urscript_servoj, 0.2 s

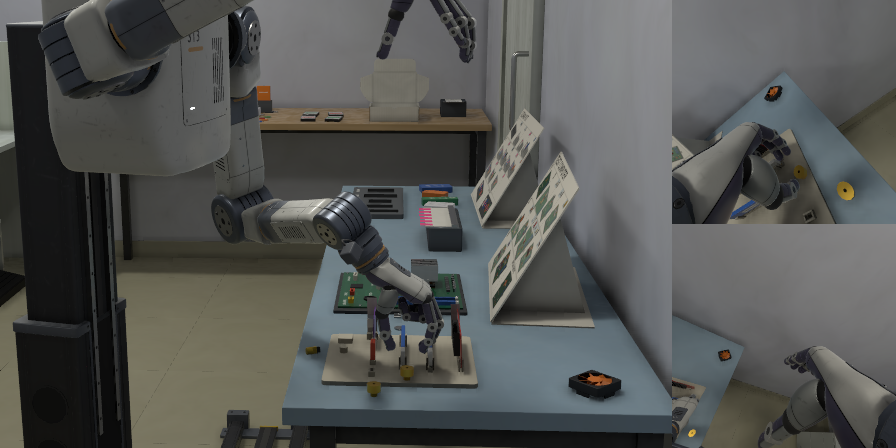R joints 112 18 -78 112 -100 102 -89, 451 17 1336, 0 0 -100, 100 0 0, 96, tips 15 -12 123, 21 106 124, 4 106 125, -13 107 122, -28 104 102. L joints -5 19 -35 117 -17 -79 53, 406 132 870, 0 0 -100, -97 -23 0, 36, tips 15 -22 124, 23 -72 125, 6 -72 125, -10 -40 66, -22 -39 60. Torso joints 845. Base. Camera 749 -1410 1431, -28 93 -23, 96 29 0
servoj([1.9603, 0.3160, -1.3624, 1.9515, -1.7536, 1.7761, -1.5504]) # right
rq_move(0) # right
set_thumb([0.015, -0.012, 0.123]) # right
set_index([0.021, 0.106, 0.124]) # right
set_middle([0.004, 0.106, 0.125]) # right
set_ring([-0.013, 0.107, 0.122]) # right
set_little([-0.028, 0.104, 0.102]) # right
servoj([-0.0920, 0.3346, -0.6152, 2.0505, -0.2935, -1.3790, 0.9316]) # left
rq_move(160) # left
set_thumb([0.015, -0.022, 0.124]) # left
set_index([0.023, -0.072, 0.125]) # left
set_middle([0.006, -0.072, 0.125]) # left
set_ring([-0.010, -0.040, 0.066]) # left
set_little([-0.022, -0.039, 0.060]) # left
set_torso([0.845])
set_base([0.000, 0.000, 0.0000])

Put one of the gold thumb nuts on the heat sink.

servoj([-0.1017, 0.3320, -0.6181, 2.0028, -0.3068, -1.3283, 0.9502]) # left
set_index([0.023, -0.072, 0.126]) # left
set_middle([0.007, -0.073, 0.125]) # left
set_little([-0.022, -0.039, 0.059]) # left
set_base([0.000, 0.000, 0.0003])
